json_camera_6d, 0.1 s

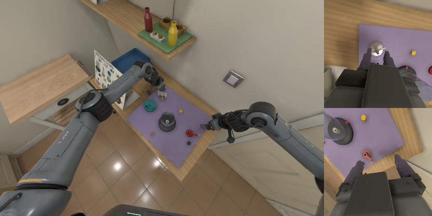R 283 88 645, -14 16 98, 90 -40 19, 94. L -1 -151 811, 29 14 95, 69 65 -31, 37. Base. Camera 1685, 0 -43 -90
{"right": {"position": [0.283, 0.088, 0.645], "rotation": [-0.424, -0.901, 0.088, 0.895, -0.403, 0.191], "gripper": 0.094}, "left": {"position": [-0.001, -0.151, 0.811], "rotation": [0.662, -0.744, -0.090, 0.691, 0.653, -0.310], "gripper": 0.037}, "base": [0.000, 0.000, 0.000]}

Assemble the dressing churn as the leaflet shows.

{"right": {"position": [0.282, 0.088, 0.645], "rotation": [-0.424, -0.901, 0.087, 0.895, -0.403, 0.192], "gripper": 0.094}, "left": {"position": [0.003, -0.148, 0.828], "rotation": [0.662, -0.744, -0.090, 0.692, 0.653, -0.308], "gripper": 0.037}, "base": [0.000, 0.000, 0.000]}
